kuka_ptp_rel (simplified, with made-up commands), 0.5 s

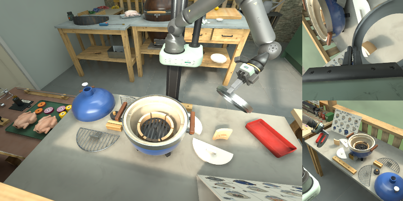R joints -65 48 -25 87 -34 57 26, 539 323 222, 49 -53 -69, -47 51 -72, 3. Torso joints 582. Base. Camera 1109 106 644, -70 -21 -68, -25 97 -4

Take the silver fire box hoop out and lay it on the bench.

PTP_REL {A1 1.38, A2 4.80, A3 2.16, A4 0.15, A5 0.81, A6 -6.03, A7 2.21}
GRIP(0.4)
